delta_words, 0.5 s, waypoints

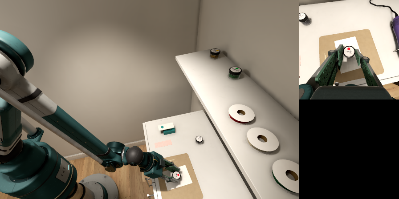R 19 914 310, 59 81 -3, -5 0 -100, 46. Camera 963, -9 69 71, 99 13 0

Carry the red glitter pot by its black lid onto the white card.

R down 1 tipaway 0 open 44
